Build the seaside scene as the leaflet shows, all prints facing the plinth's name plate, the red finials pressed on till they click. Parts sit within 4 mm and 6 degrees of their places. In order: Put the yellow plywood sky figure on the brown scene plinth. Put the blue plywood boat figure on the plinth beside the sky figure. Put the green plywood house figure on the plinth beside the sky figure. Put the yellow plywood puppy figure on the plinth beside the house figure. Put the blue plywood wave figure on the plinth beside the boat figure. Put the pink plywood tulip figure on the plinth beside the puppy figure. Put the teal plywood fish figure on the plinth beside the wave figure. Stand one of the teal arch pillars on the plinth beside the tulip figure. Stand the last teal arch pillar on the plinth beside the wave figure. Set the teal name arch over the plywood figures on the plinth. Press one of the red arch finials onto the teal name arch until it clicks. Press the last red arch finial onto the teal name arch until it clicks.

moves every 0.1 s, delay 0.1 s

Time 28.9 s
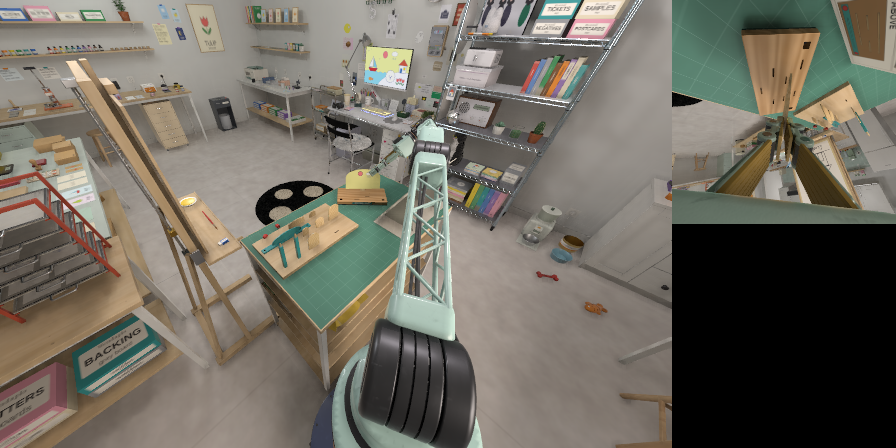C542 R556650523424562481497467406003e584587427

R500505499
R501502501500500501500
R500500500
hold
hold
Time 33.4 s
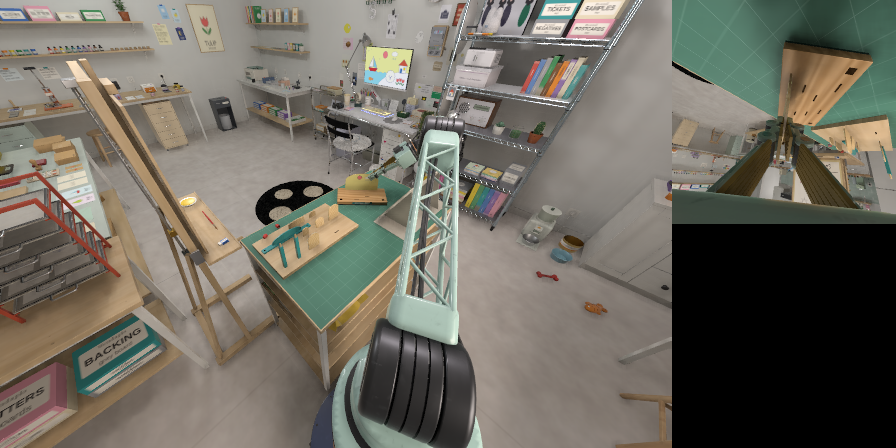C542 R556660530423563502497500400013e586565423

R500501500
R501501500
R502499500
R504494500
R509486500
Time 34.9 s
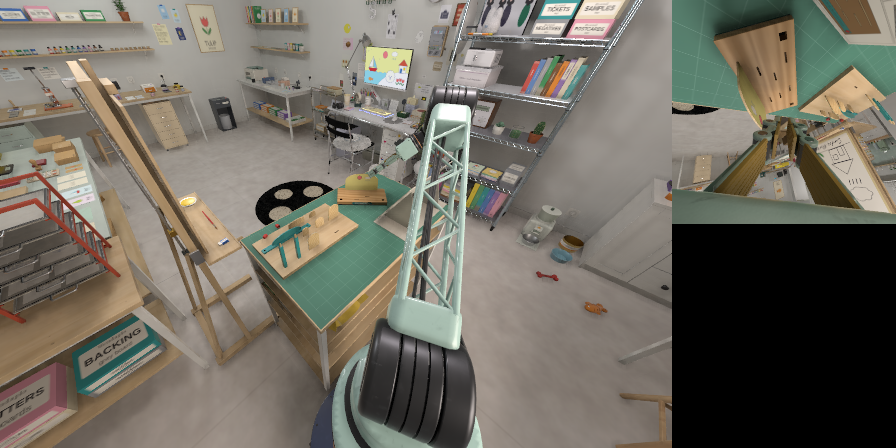C542 R553648515423564496475463410013e584544418

R482502475482508497500
R482501475482509497500
R482501475482509497500
R482502474482508496500
R481502475482508496500
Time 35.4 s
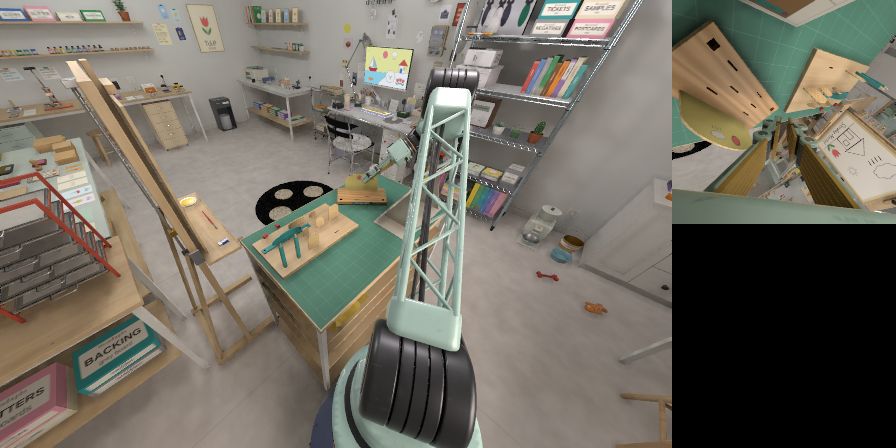C542 R542649501424564488458438434013e577532415

R481502474482508495500
R481502474482509495503
R480501473482509495500
R481502474482508495500
R480502473483508494500
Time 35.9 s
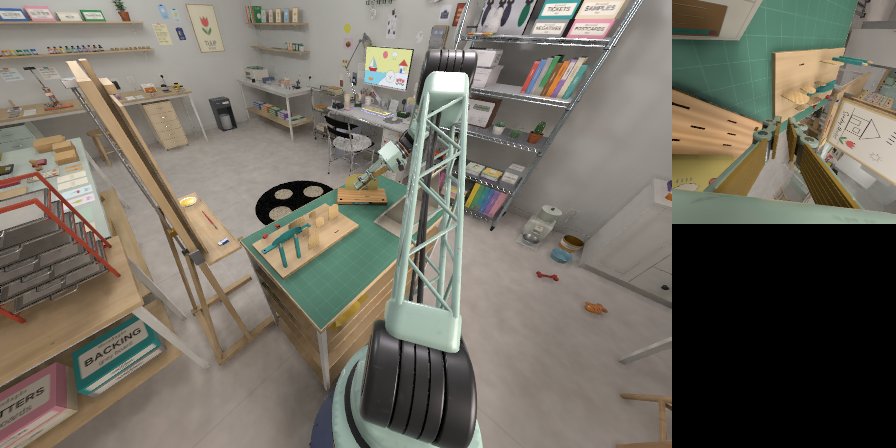C542 R532650487426565481443426465016e571523412

R480502473483508494500
R480501472483509494500
R481502473483509493500
R480502472483508493500
R480502472483508493503
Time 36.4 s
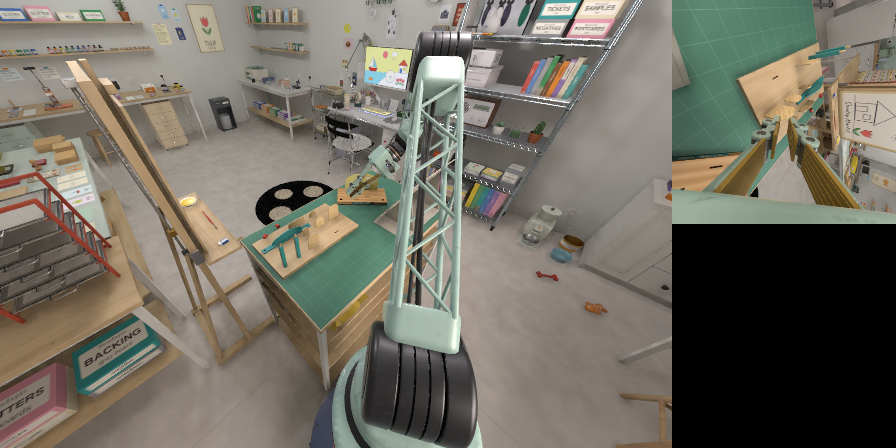C542 R522651473430566475432427498016e563515409

R479503472483508492500
R479502472483508492504
R479501472484509491500
R480502471484509491500
R478502470484508491500
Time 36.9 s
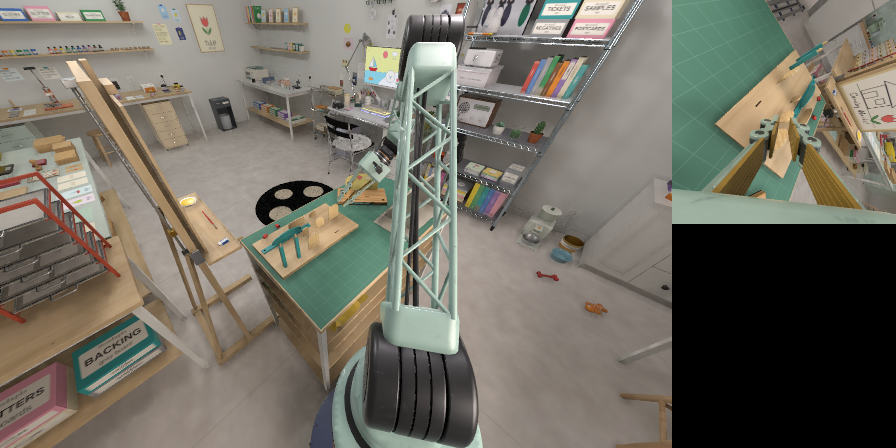C542 R512652459434568468425439527020e556510407

R479503471484508491500
R478502470485508490503
R478502470485508489500
R478502470486508489500
R478502470486508489500
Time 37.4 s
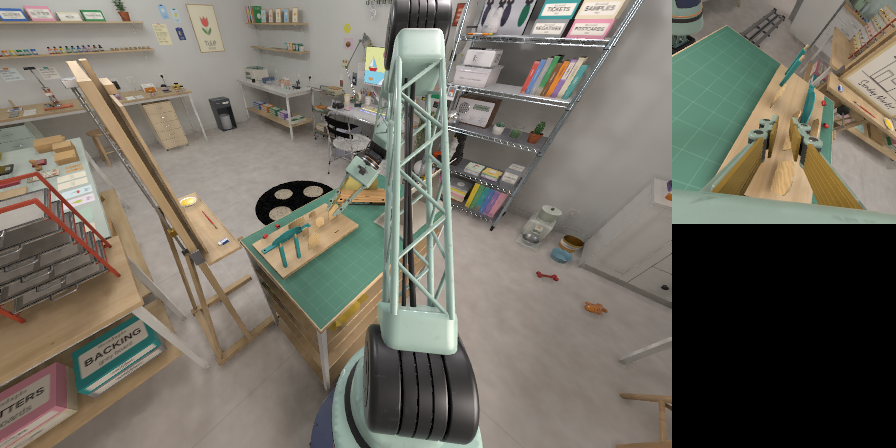C542 R500653442440569459424466555023e545502403

R478502469486509488500
R478502470486508488503
R479502471488507489500
R482504475490506491500
R485508480493504493500
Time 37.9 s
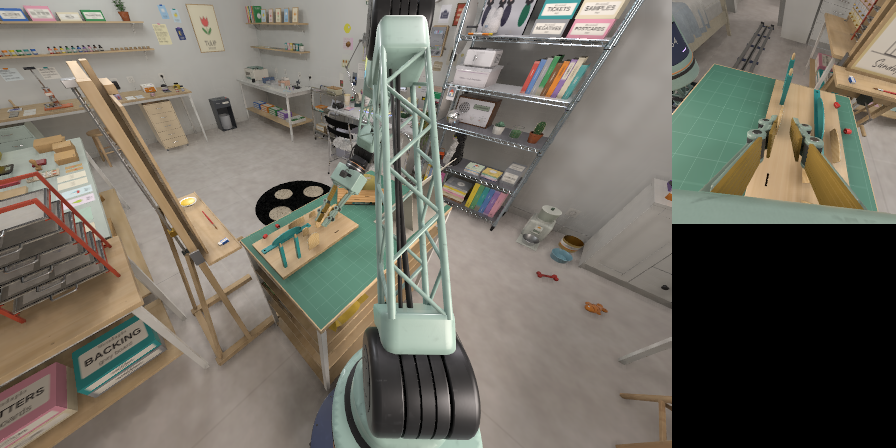C542 R489655427447571453429495571026e534498400

R489511487496502496500
R493509493
R497506496
R499503498
hold
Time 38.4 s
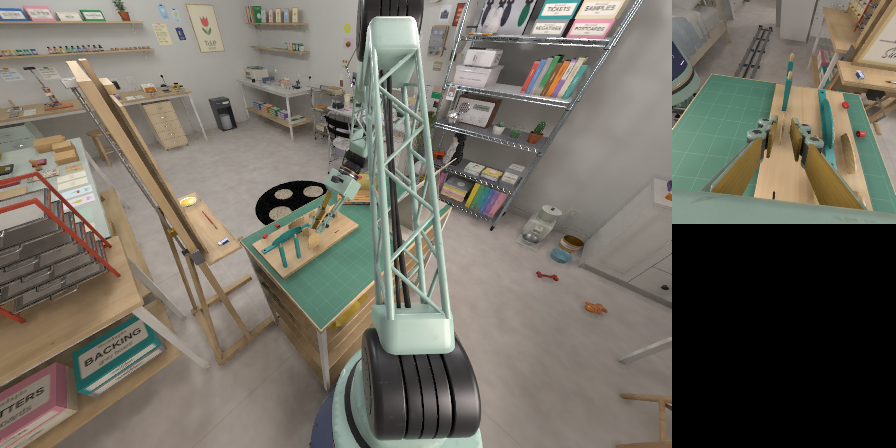C542 R486659423449571451431500572026e531499401

hold
hold
R496509496
R492516492500500500488
R491519491
R493513494
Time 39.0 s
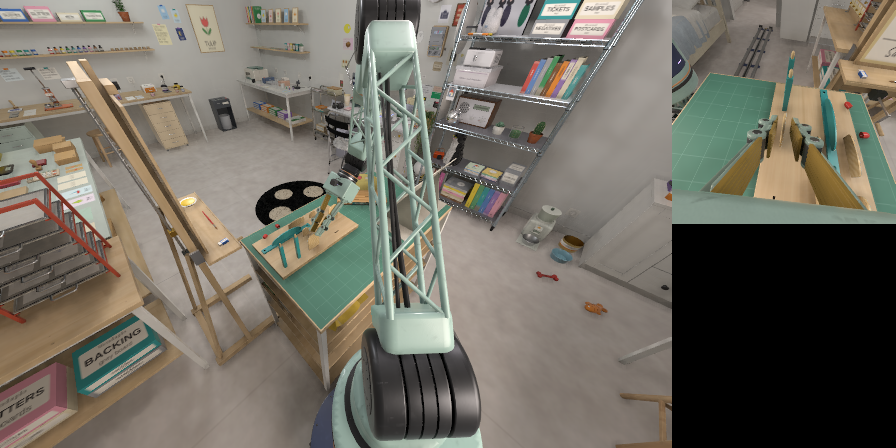C542 R484663421449571451430500572018e529502403

R496507496
R499503499
hold
R500500500500500500486
hold
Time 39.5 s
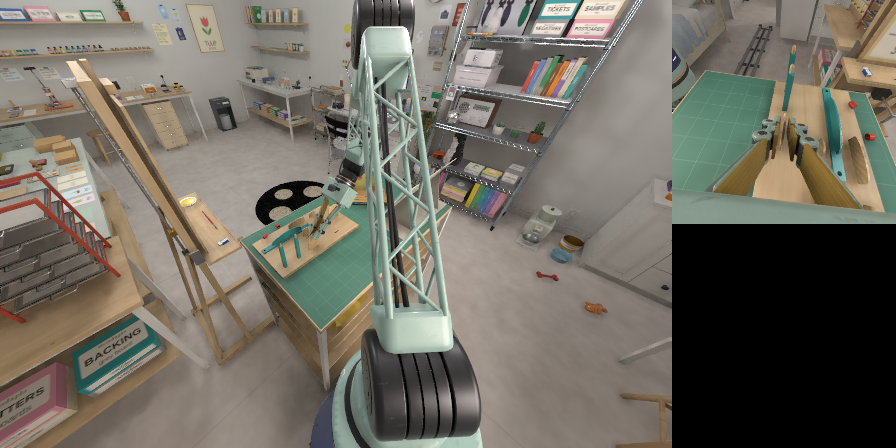C542 R483666420449571451430500572014e528503404

hold
hold
hold
hold
R500487500
R500473500
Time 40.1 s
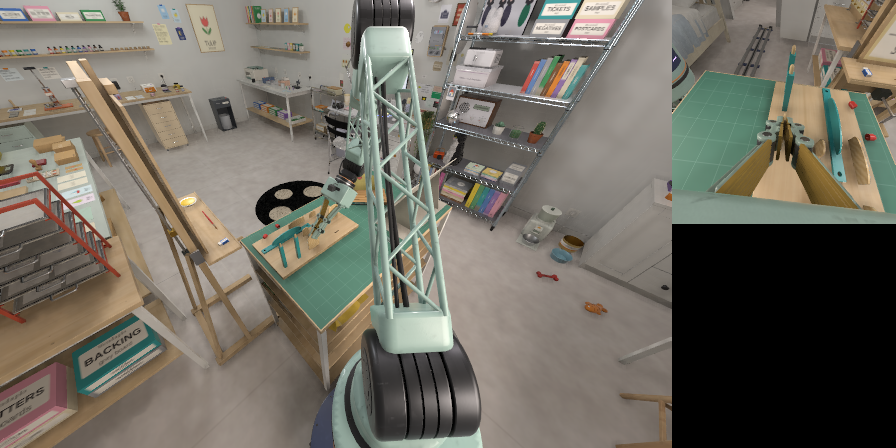C542 R482666419449571451430500572003e528503404

R501456500
R500447501499501500500
R501442503499504500500
R502446507500507499500
R504458511501512498500
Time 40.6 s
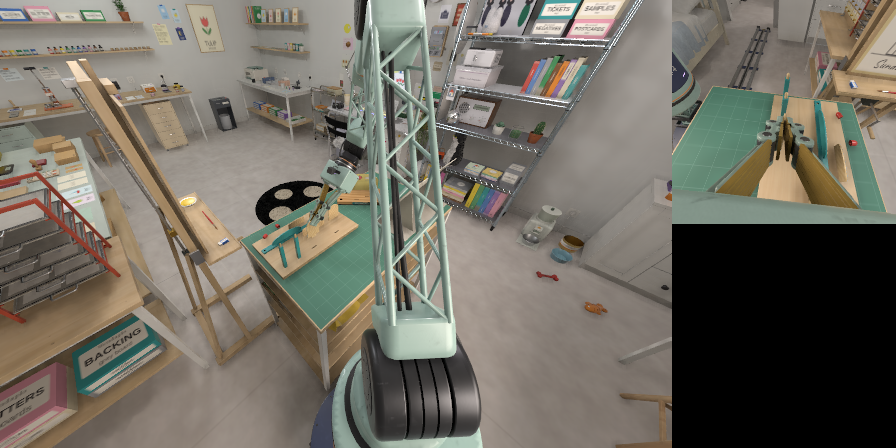C542 R483641420448572454434500575003e530483387

R505473515502517497500
R506487517502520497500
R506494516502519498500
R504498511501512498500
R502499504501505499500
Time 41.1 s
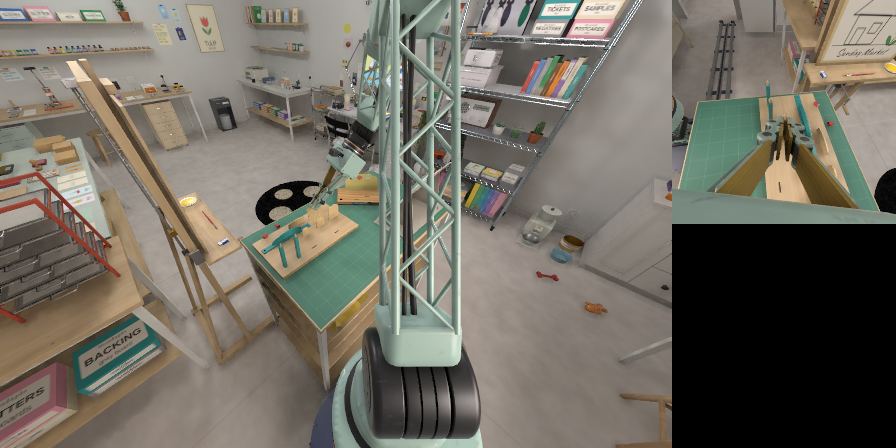C542 R485631427441576472458501591003e535474377

hold
hold
R503500506500508498500
R505501512500516497500
R507501515501520496500
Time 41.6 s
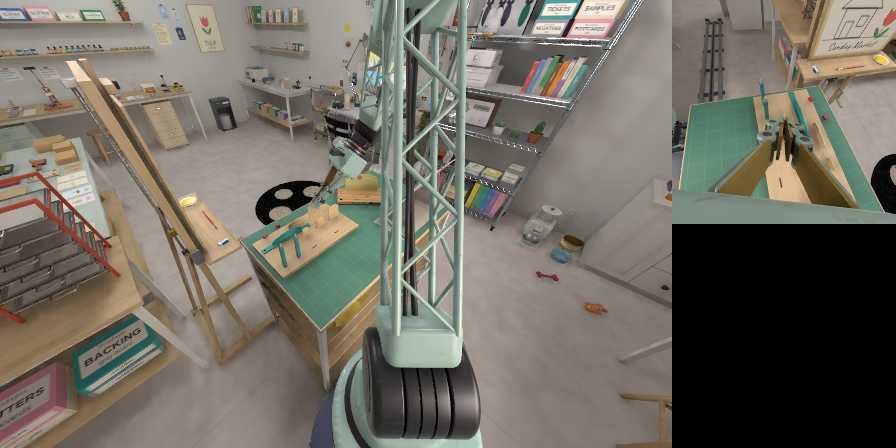C542 R486631429441577478466501594003e536472375

R506502516502521496500
R506501516501521496500
R507501517501521496500
R507502517501520495500
R507502517501520495500
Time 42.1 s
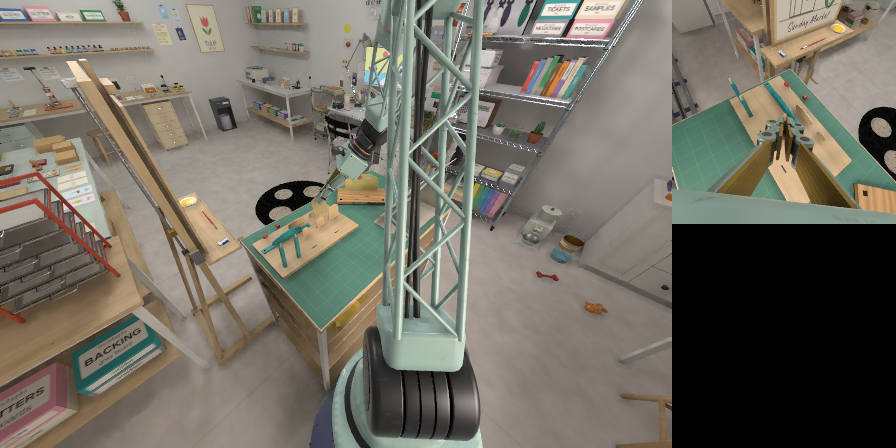C542 R489632438441581500502502600003e537468368

R507502516501521495500
R507502517500521496500
R507502516500520496500
R507502518501520496500
R506502517501520495500
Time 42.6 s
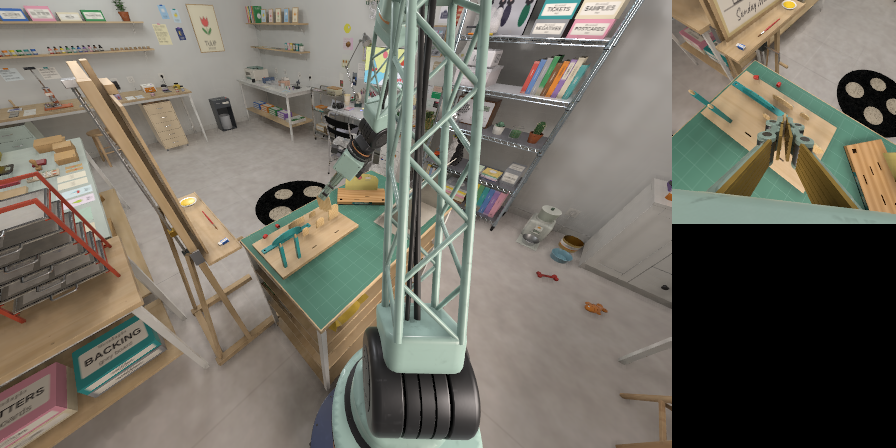C542 R493633446449584517534502594003e535465364

R507502517501521495500
R507502518500521496500
R507502518501521496500
R507502519501521496500
R507502519501520496500
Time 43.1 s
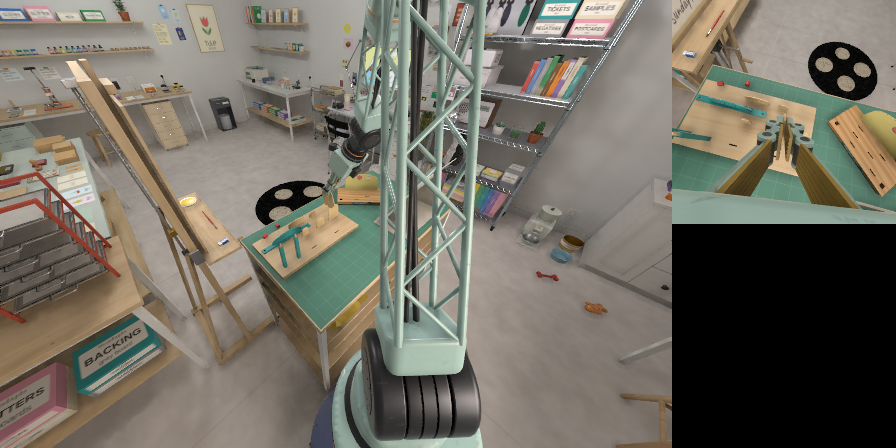C542 R496634455463587533565499576003e530463361

R508503522503518493500
R510504525504515490500
R510503525506510487500
R509501526507506485500
R508501526507505484500
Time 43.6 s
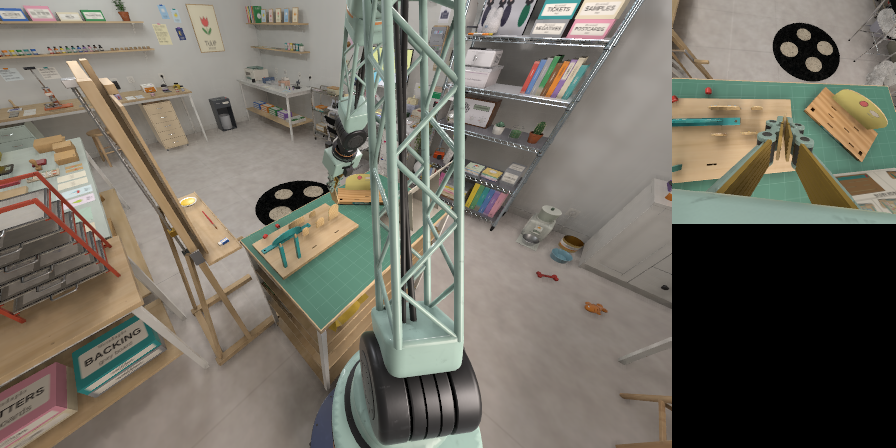C542 R502637467487588545583485554003e521465364

R509501526506506484500
R509498529507510486500
R509505521505515490500
R506499524507518494500
R507501520507520497500
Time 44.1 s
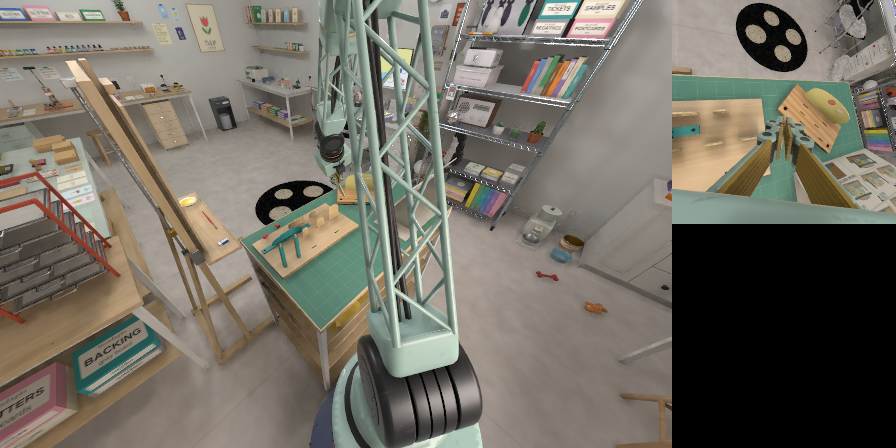C542 R507638479513584552586464537003e511471370

R506502519507520498500
R506501518506520498500
R506502518506520498500
R506502517507519499500
R506503517507519499500
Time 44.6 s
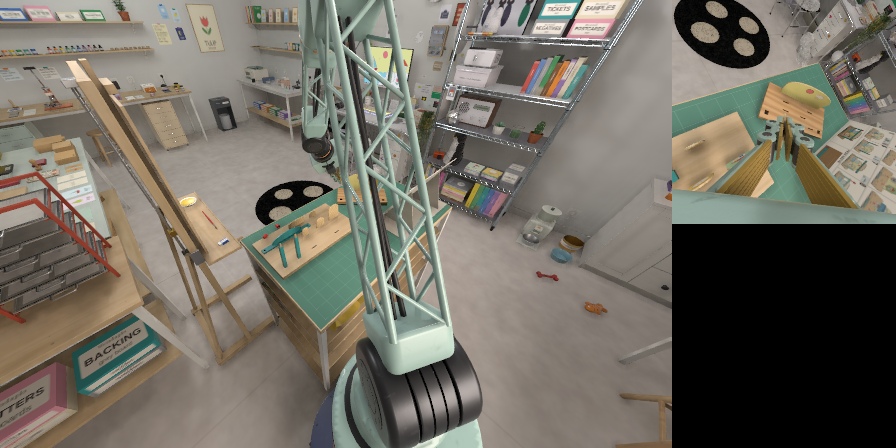C542 R511639487532579552592460505003e504477376

R505502518508519499500
R505503518507520499500
R506502517508520499500
R506503516508519499500
R506502516508519499500
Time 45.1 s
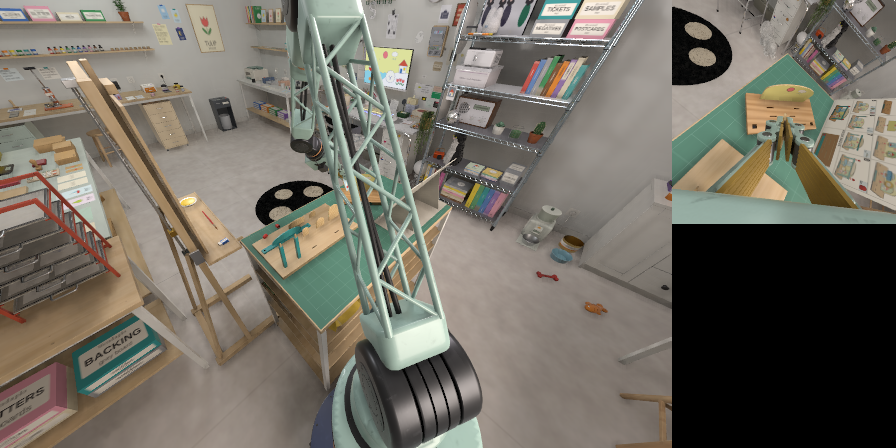C542 R514640497551573545586463464003e495489387

R505502516508518500500
R506502515508518500500
R506502515508518500500
R506503515508519501500
R506503515508519501500
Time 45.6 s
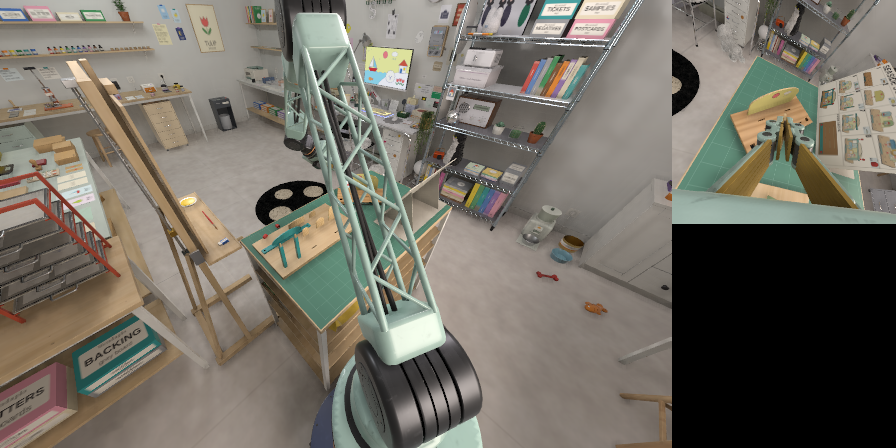C542 R517641504563569535569470434003e491502396

R506502514508518501500
R506502515509518501500
R506503514509518501500
R506503514508518501500
R506502514508518501500
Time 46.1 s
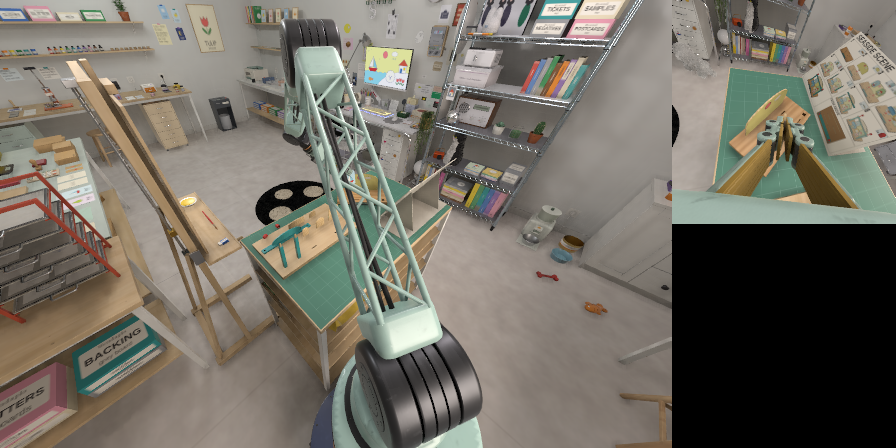C542 R520642512571568520542483411003e491516405

R506502514508518502500
R507503514508518502500
R507505514508518503500
R506510514508517503500
R505522512506514502500
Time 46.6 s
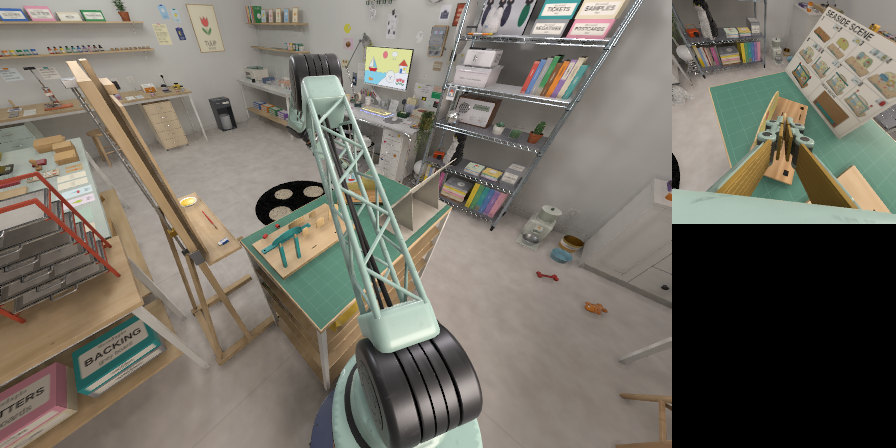C542 R523643518572569507513496401003e492528413

R505533509505510501500
R503535506
R501529502
R499519500501499500500
R500511500
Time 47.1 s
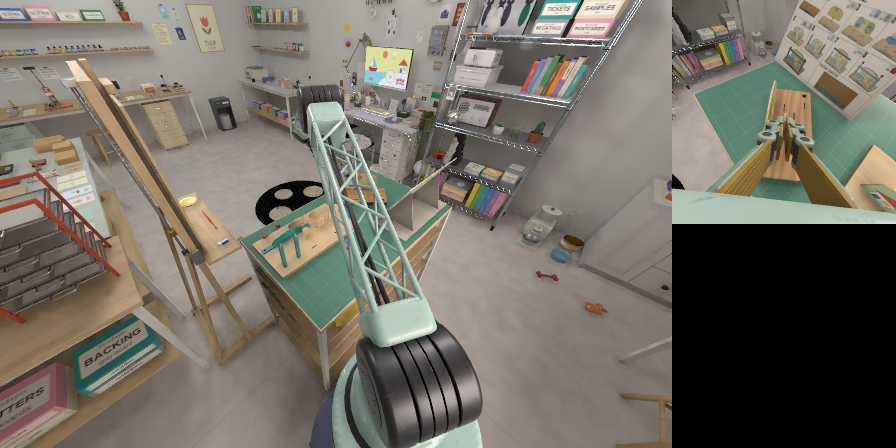C542 R525657522571571499497502400003e493545421

R500505500
R500503500
hold
hold
hold
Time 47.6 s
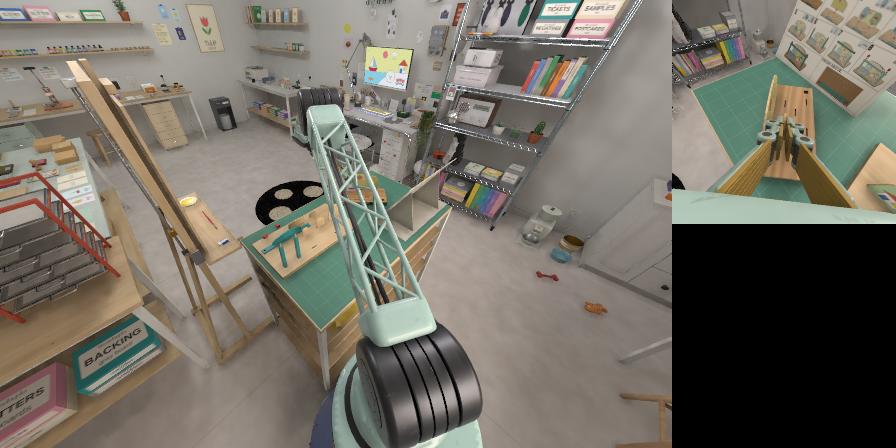C542 R525660522570571500497503400003e493546421

R500501500
R500503500
R501504500
R500503500
R500503500
hold
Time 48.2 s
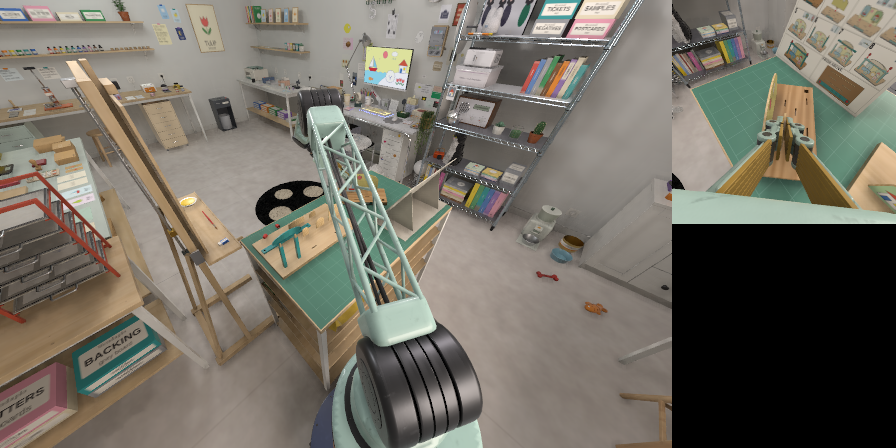C542 R525662522570571500497503400003e493546421

R500503500
R500504500500499500500
R500504500
R500502500
R500503500
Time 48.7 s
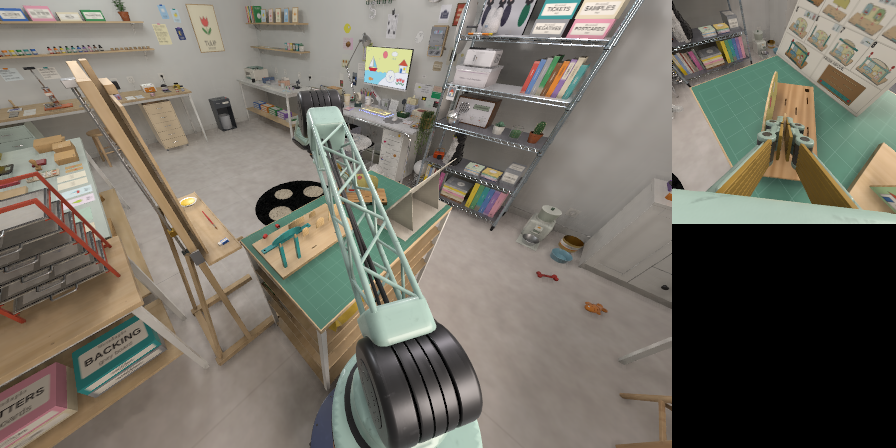C542 R525663522571571501498503400003e493547421

R500504500
R500504500
hold
hold
R500501500500500500510
R500501500500500500503
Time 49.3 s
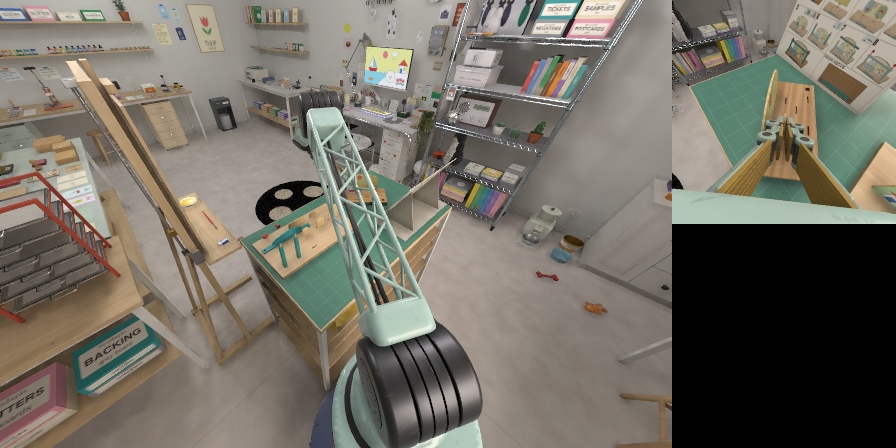C542 R525664522571571501498503400003e493548422

hold
R500500500
hold
R499498500
R498497500
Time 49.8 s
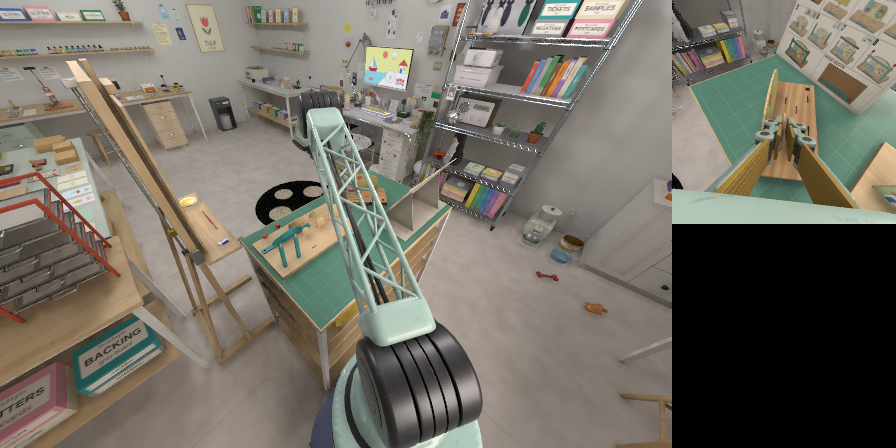C542 R525664522571571501498503400008e493548422

R493490500
R488483499
R482477492500497500500
R479477483500494500504
R479482471500490500500
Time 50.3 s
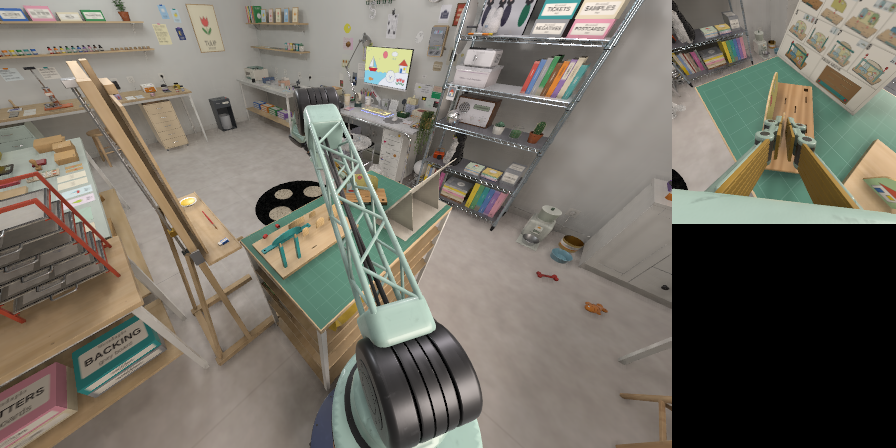C542 R520659521571571502500503400008e490543419

R480491463499487500507
R482495455498485500500
R481495452498484501503
R480495450498483501500
R480495449498483501503
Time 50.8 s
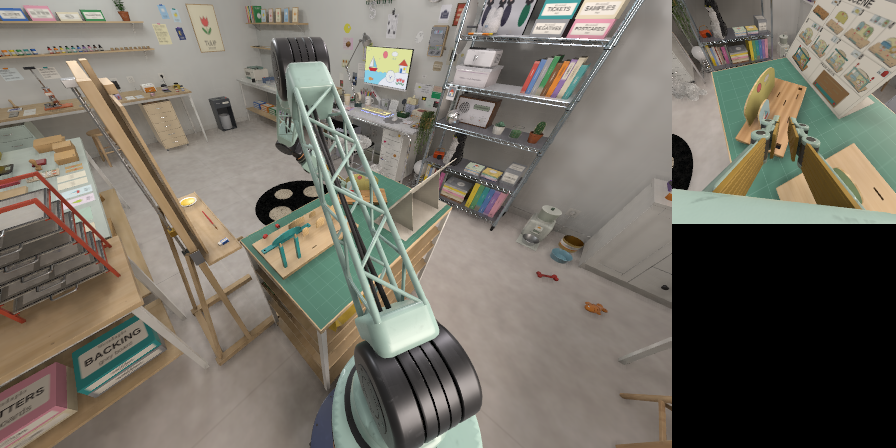C542 R510653502569570520525503403018e484516403

R479495449497484501500
R480495450497484501503
R480496451497484501500
R481496450497484501500
R483501456497486500500
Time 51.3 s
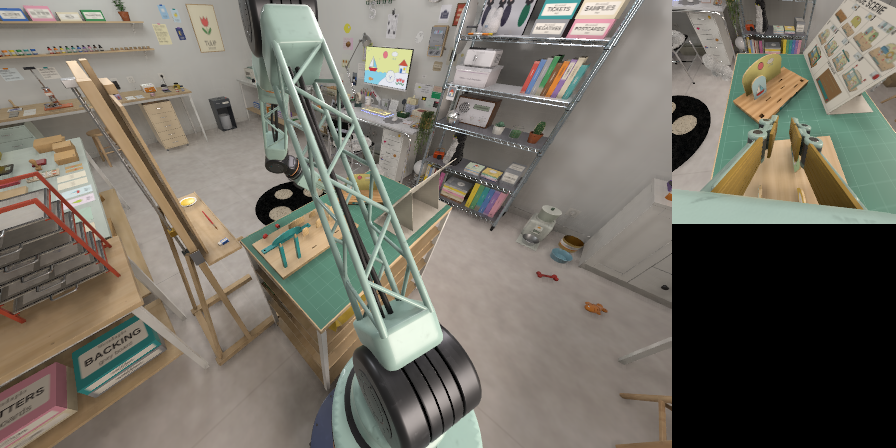C542 R498651473558570543558502418024e478490380

R487508466497488500500
R494516481497493500500
R501519494498498500503
R503517503499501501503
R503511504499501501503
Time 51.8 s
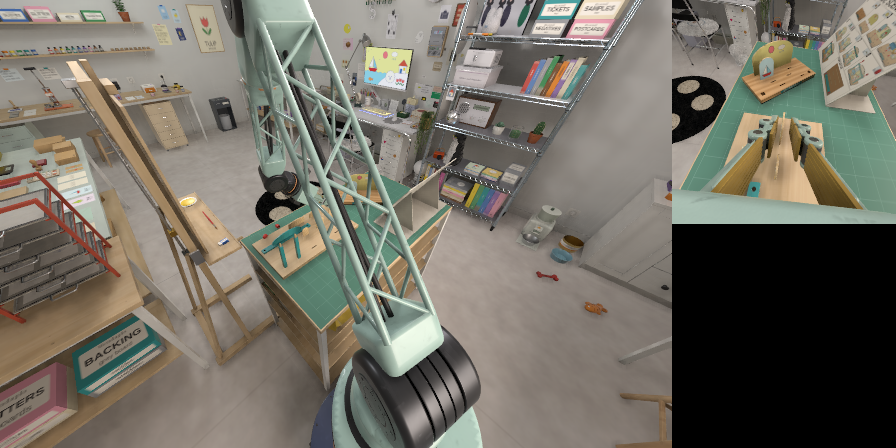C542 R494655460551570551570500429024e475488377

R502504502
R501503502499500500500
hold
hold
hold
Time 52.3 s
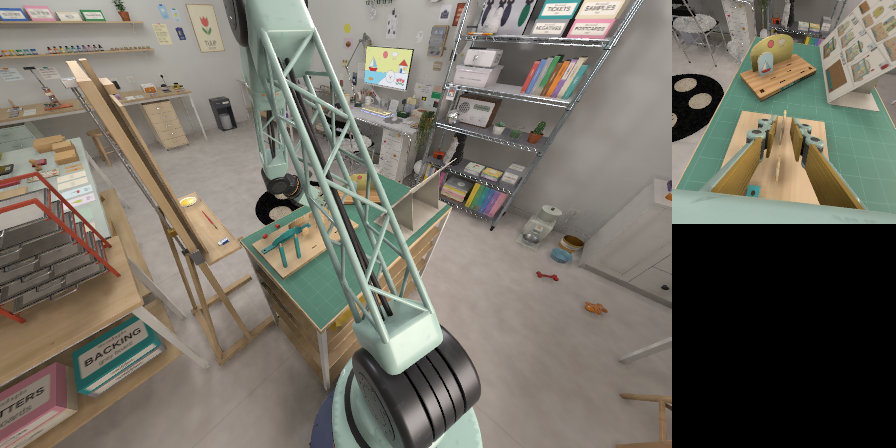C542 R495659462551571549570500428027e475491379

hold
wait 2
R504509504
R508518508500500500487
R509521510
R507514507
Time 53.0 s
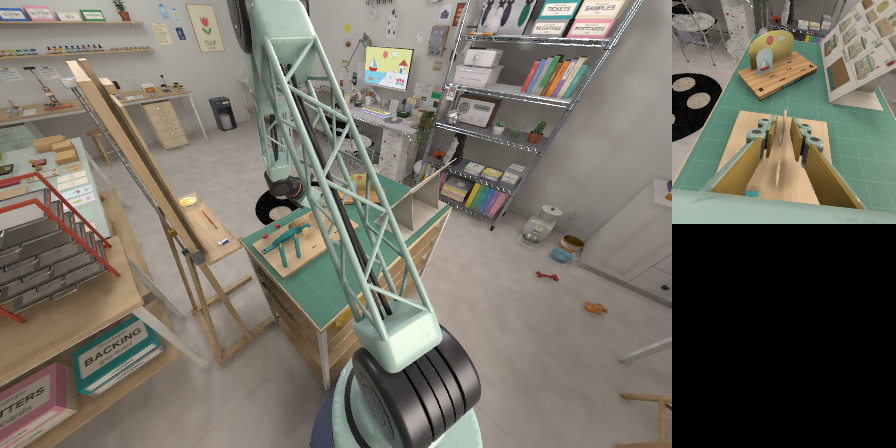C542 R498665464551571549569499428026e476495383

R504507503
hold
hold
R499499500500500500486
hold
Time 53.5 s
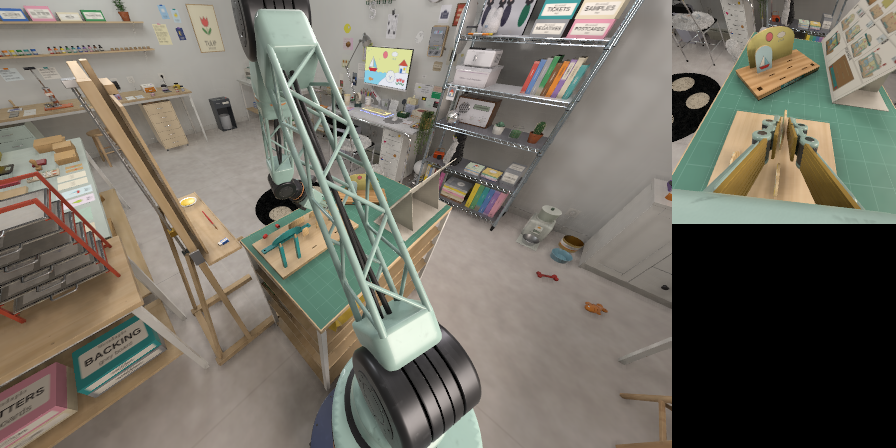C542 R499666465551571549570500428011e476497385

R500500500
hold
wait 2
R500487500
R500474500
R504465502497499497500
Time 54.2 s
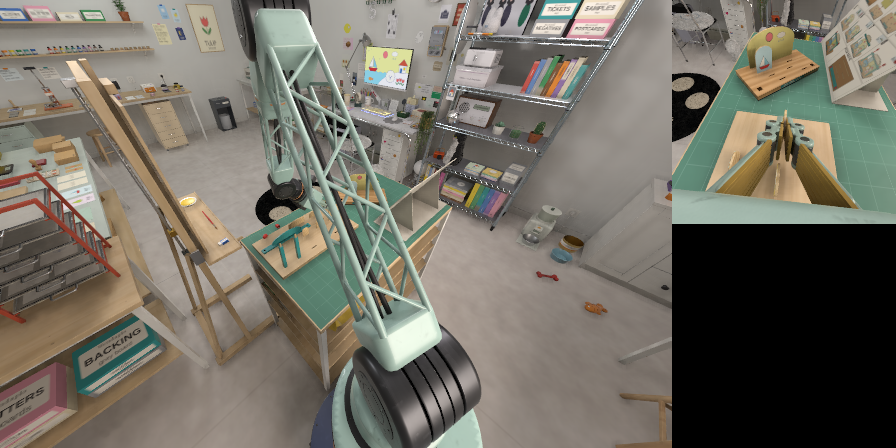C542 R499663465551570549570500428003e477493382

R508468507493498494500
R513480512489497491500
R516492514486496489500
R517501516484495489500
R517502515483495490500
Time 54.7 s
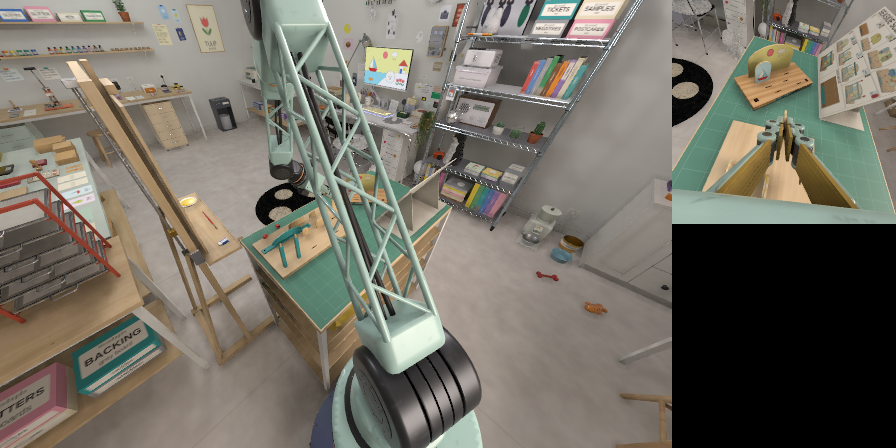C542 R503652469556572541572482433003e482489381

R517501515482494493500
R518502516482494495500
R517501515482494498500
R517502515482493499500
R517501515482493501500
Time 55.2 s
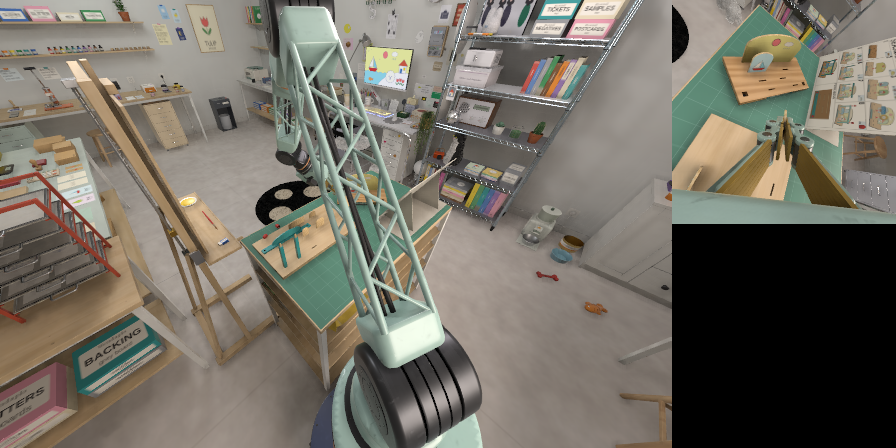C542 R513653477561576521575453454003e489497391

R517501515482492503500
R517501515483492505500
R516501515484491507500
R516501515484491508500
R516501514485490509500
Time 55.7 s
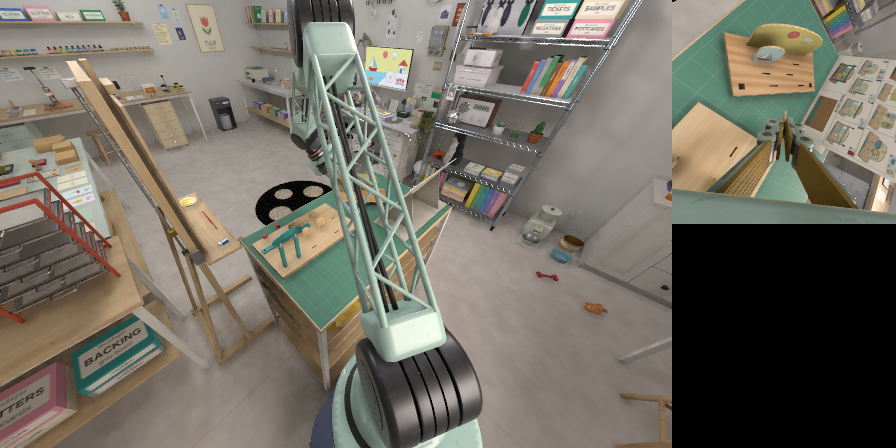C542 R521653485555584505582448478003e498502398

R515501513486490511500
R515501513487489512500
R515501513489489513500
R514502513490489513500
R514501512491488514500
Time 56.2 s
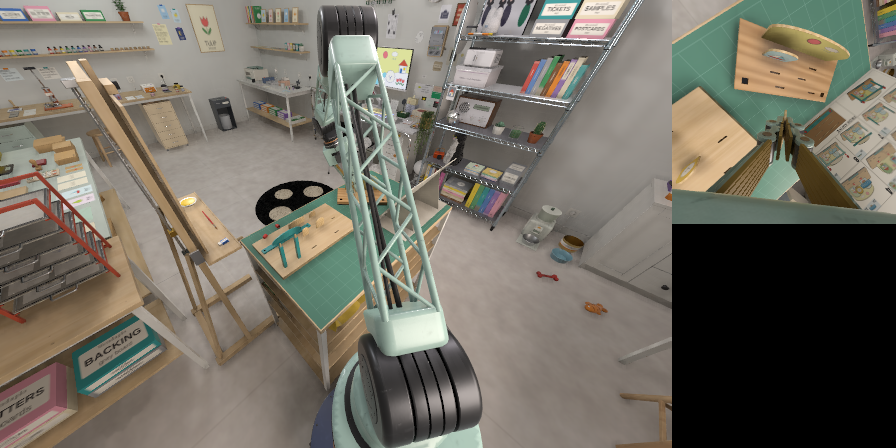C542 R529654492537592490593464509003e514508406

R514501513492488514500
R514501512494488515500
R513501512495487516500
R513502511496487516500
R513501511497487516500
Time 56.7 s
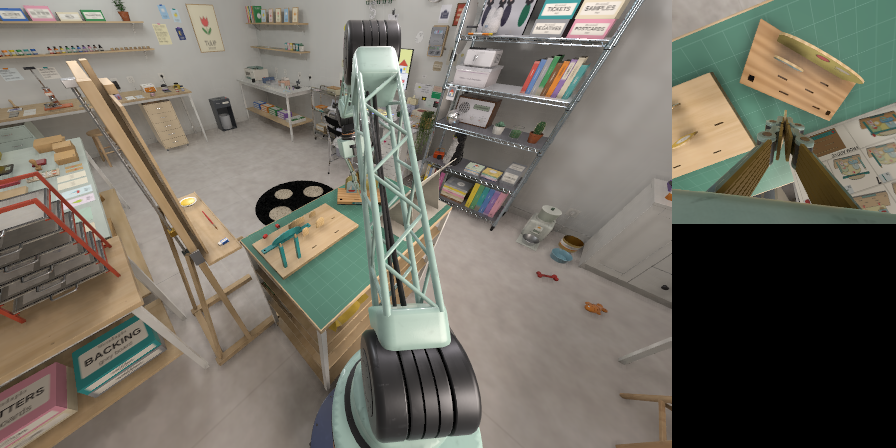C542 R535654498516597483594491534003e529513411

R512501511498487516500
R512501511499487516500
R512502511501487516500
R512501511502486516500
R512500510503486516500
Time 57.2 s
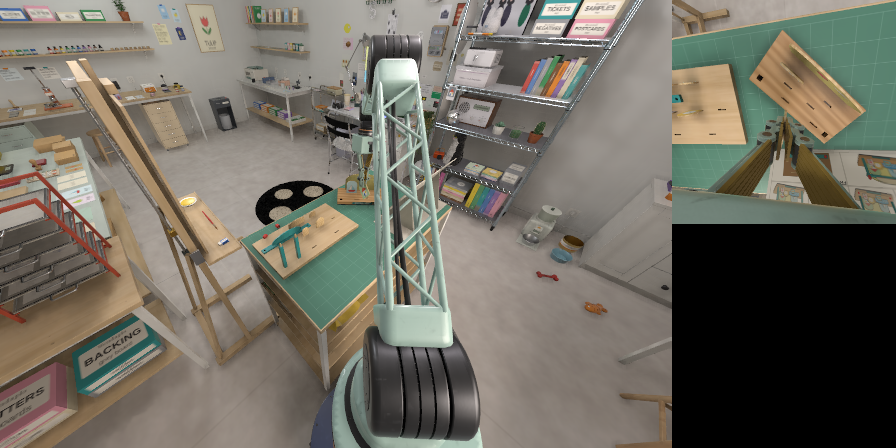C542 R542655504493598482582516556003e543519414

R512501510504487516500
R512502510505487516500
R511501510506488515500
R511501510507488515500
R511501510507488515500
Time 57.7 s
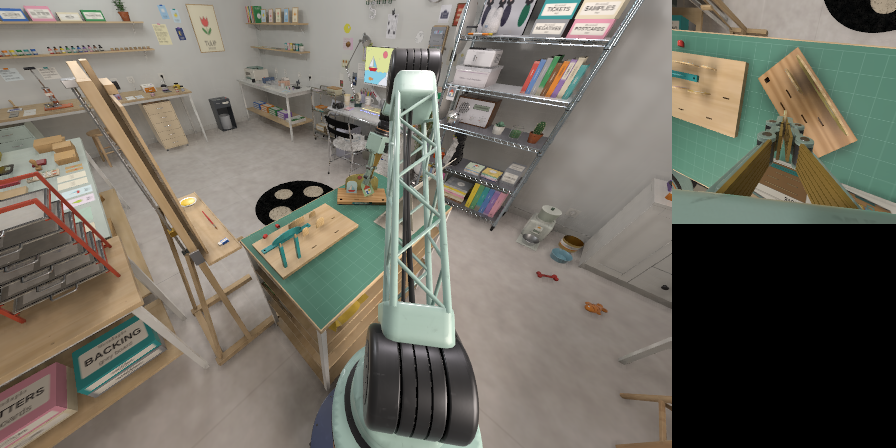C542 R547655509474595484562529573003e554525416

R511501510508487515500
R511501510509488514500
R511501509510488514500
R510500509511489514500
R510501509512489514500
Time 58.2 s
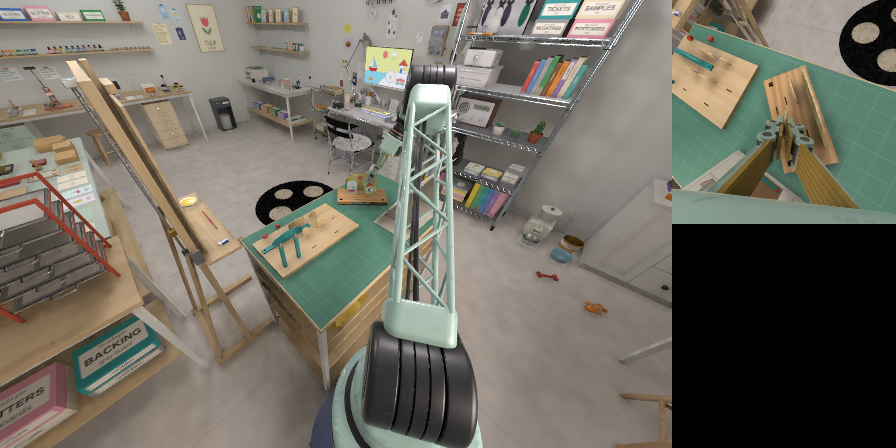C542 R553655515453588490533528590003e569535418

R510502509513490513500
R511501509513490513500
R510501509513491512500
R509502509513491511500
R508503507513493510500
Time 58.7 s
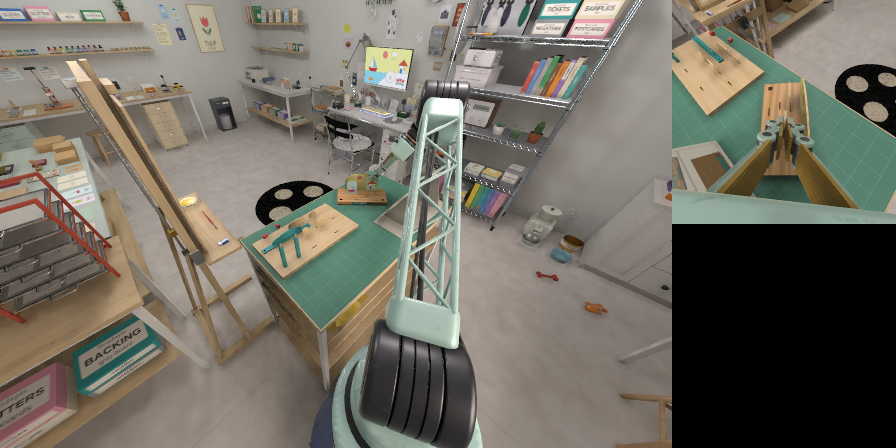C542 R558655520437577497510512599003e580543419

R506508506510495508500
R504513504506497505500
R501513502503499502500
R500510500
R500504500501500500500
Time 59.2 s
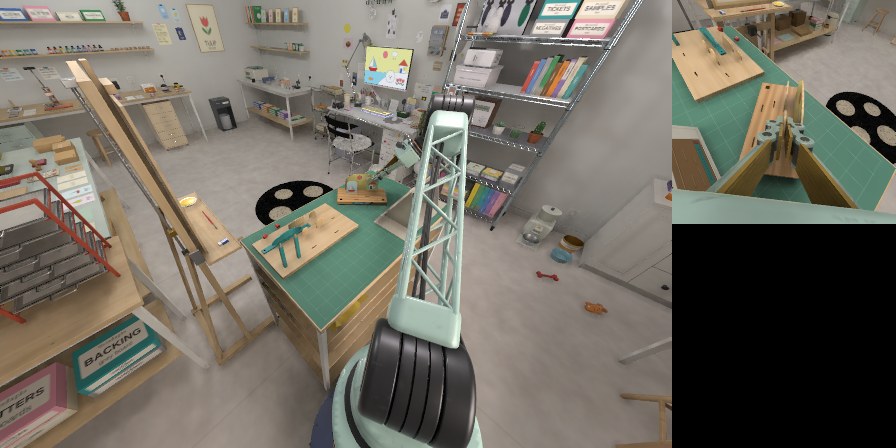C542 R560660522429571502502500600003e585550419

R500502500
hold
R500500500
hold
R500500500499500500500
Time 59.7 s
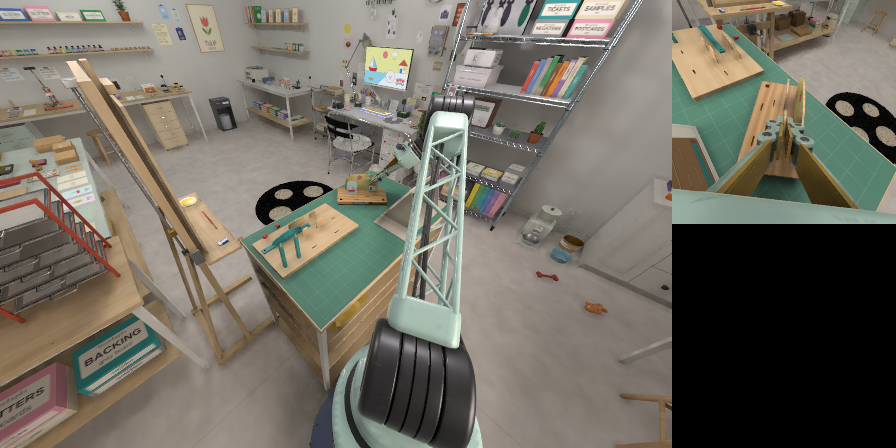C542 R560661522429571502502499600003e585550420

hold
hold
R500501500
R500502500500501500500
R500504499
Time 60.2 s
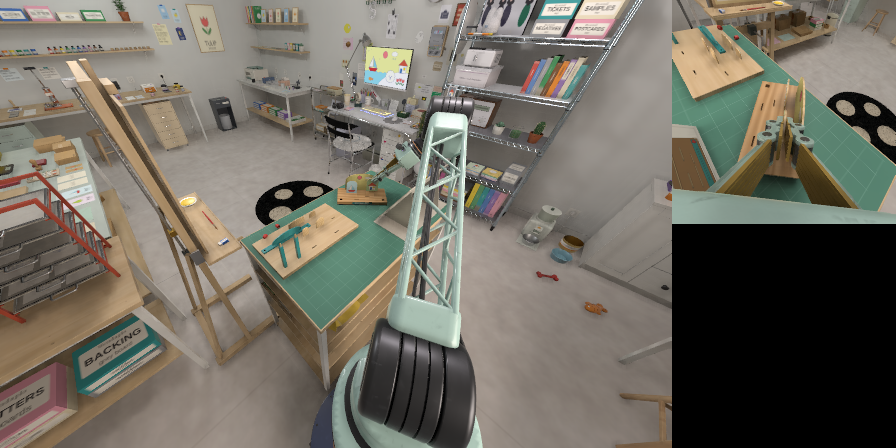C542 R560661522429571502502500600003e585551420

R500504499
R500503500
R500502500
R500502500
R500503500
